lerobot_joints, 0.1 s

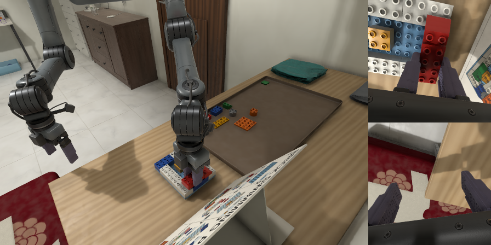R joints 9 -2 -6 87 -10 -97 46, 483 -180 78, 0 0 -100, 50 87 -1, 94. L joints 38 2 -2 41 -13 -79 -42, 621 238 51, 0 0 -100, 83 56 0, 30. Torso joints 522. Base. Camera 1018 210 560, -79 3 -61, 10 99 -7
{"right_j1.pos": 9.4, "right_j2.pos": -2.1, "right_j3.pos": -5.8, "right_j4.pos": 87.1, "right_j5.pos": -10.4, "right_j6.pos": -97.1, "right_j7.pos": 46.4, "right_grip.pos": 100, "left_j1.pos": 38.3, "left_j2.pos": 1.6, "left_j3.pos": -2.0, "left_j4.pos": 41.1, "left_j5.pos": -13.2, "left_j6.pos": -79.1, "left_j7.pos": -42.1, "left_grip.pos": 32, "t1.pos": 521.7, "forward.pos": 0.0, "left.pos": 0.0, "turn_left.pos": 0.0}

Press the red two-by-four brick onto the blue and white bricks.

{"right_j1.pos": 9.4, "right_j2.pos": -2.1, "right_j3.pos": -5.8, "right_j4.pos": 87.1, "right_j5.pos": -10.4, "right_j6.pos": -97.1, "right_j7.pos": 46.4, "right_grip.pos": 100, "left_j1.pos": 38.4, "left_j2.pos": 1.6, "left_j3.pos": -2.1, "left_j4.pos": 40.6, "left_j5.pos": -13.1, "left_j6.pos": -78.6, "left_j7.pos": -42.1, "left_grip.pos": 24, "t1.pos": 521.7, "forward.pos": 0.1, "left.pos": 0.0, "turn_left.pos": 0.0}
